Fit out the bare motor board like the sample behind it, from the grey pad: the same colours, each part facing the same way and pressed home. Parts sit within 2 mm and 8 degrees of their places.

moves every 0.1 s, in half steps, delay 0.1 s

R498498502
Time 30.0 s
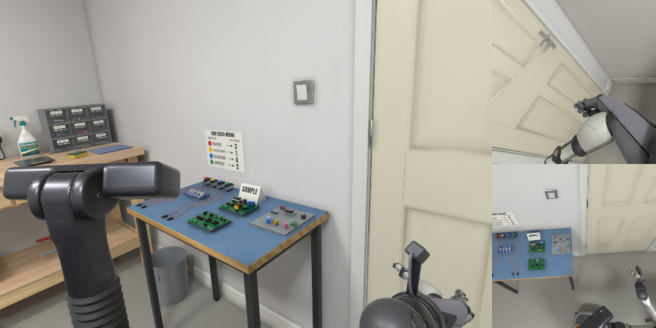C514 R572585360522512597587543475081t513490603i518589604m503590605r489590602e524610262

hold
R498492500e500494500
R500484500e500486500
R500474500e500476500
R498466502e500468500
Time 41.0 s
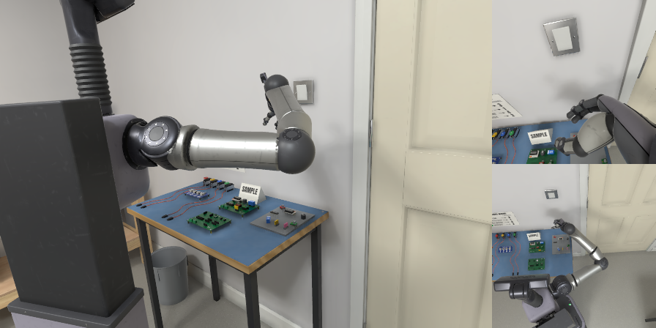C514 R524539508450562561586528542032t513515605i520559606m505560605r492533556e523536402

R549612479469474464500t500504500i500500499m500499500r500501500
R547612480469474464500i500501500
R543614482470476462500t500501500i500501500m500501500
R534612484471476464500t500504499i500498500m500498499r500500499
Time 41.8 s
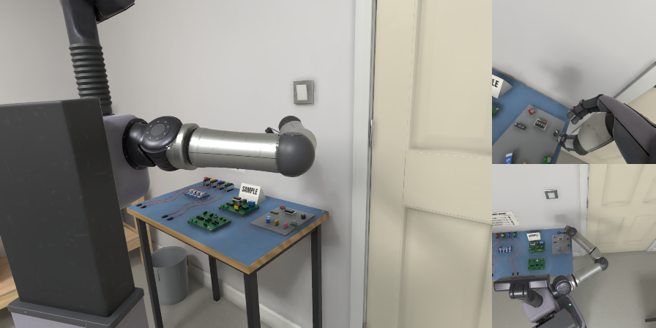C514 R538579501472594521579510561026t513520604i520558605m505559605r492533556e523537402

R497522500495494491500
R499506501499498496500
R497500500
hold
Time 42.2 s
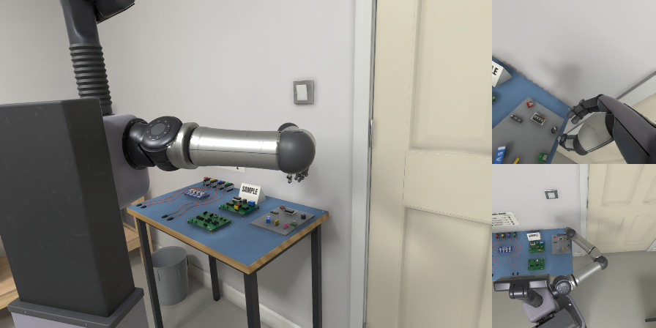C514 R538583501476596516577508563027t513520604i520559605m505559605r492533556e524536403

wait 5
R489504502499506499500t500502500m500499500
R479514504496514496500t500506499i500497500m500497500r500500498
R457530507493528493500t500501500i500499500m500499500r500501500
R440544509490540490500t500505499i500497499m500498499r500501499
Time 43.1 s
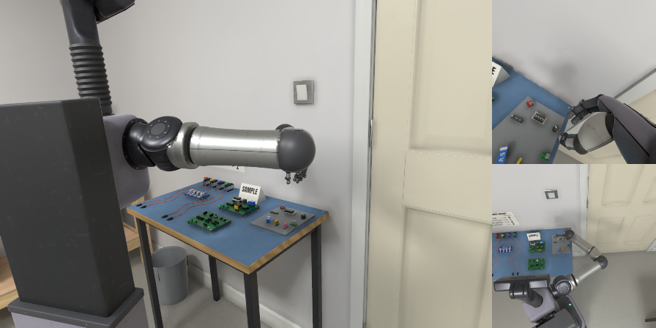C514 R536585501479596516580508559022t513523604i520557605m505557605r492533555e524536404

R422558510486554488500t500498500i500500501m500500501r500500501
R413566513484562485500t500498501i500501501m500500501
R415572514482568487500
R425572513481568488500e474464677
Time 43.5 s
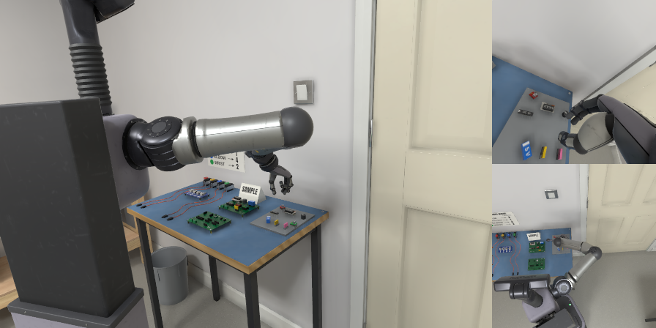C514 R523596503491599513596505529023t513522604i520557606m505557606r492534556e526527419

R443568509480564491500
R459558506483554494500
R476542503487540495500
R489528502492526497500
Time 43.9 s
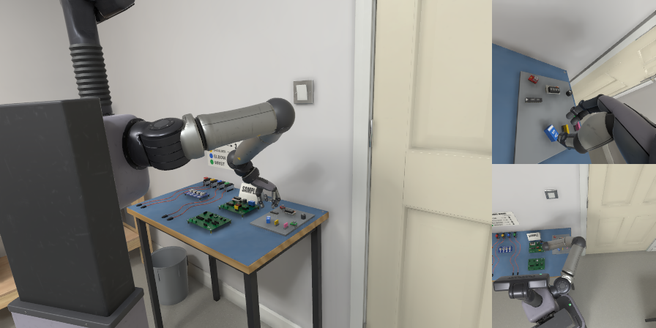C514 R514608504499600503600501491024t513521605i520557606m505557606r492534556e521523447

R496514501496514498500
R499504499499506501500
hold
hold
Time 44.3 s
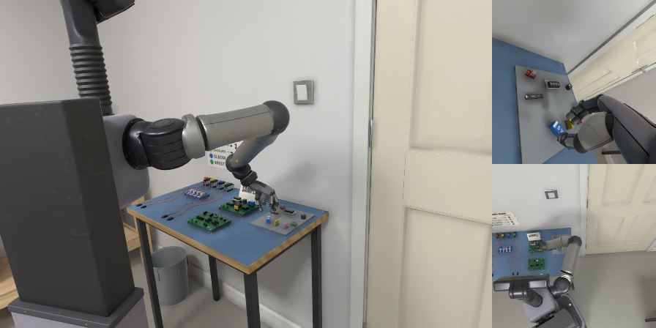C514 R513611504500600500598500482024t513521605i520557606m505557606r492534556e518524454

hold
R500510500
R504522499500498500500
R504534499
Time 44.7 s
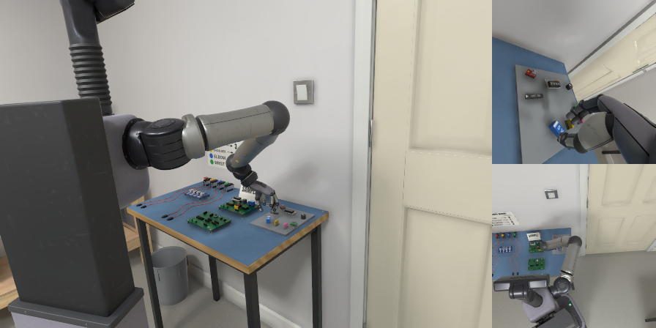C514 R514612504500600500598500482024t513521605i520557606m505557606r492534556e518524453

R504538499
R501532499
R500524500
R497512500
